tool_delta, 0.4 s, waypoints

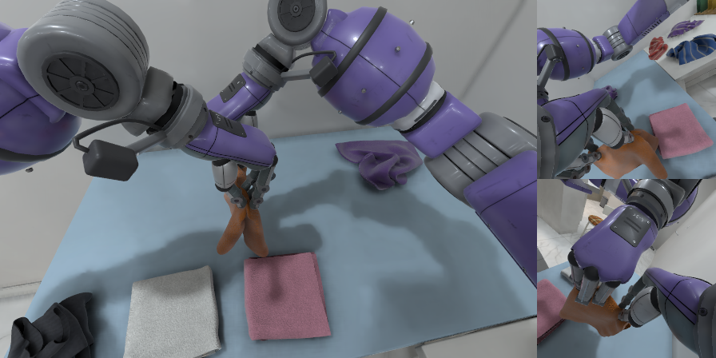R -57 256 286, 0 100 0, -94 0 -34, 0, tips 16 37 125, 22 52 126, 2 51 126, -13 47 121. L -27 256 207, 0 100 0, -94 0 -33, 0, tips 13 -36 124, 21 -52 126, 2 -52 126, -13 -48 122. Base. Head -6 46. Camera 1272, 0 72 70, 100 0 0

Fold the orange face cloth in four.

R500499500500500500500t504534483i496481491m502490495r500500500 L501500500500500500499t506466484i498521490m502510494r500501500 B504490382 E499500
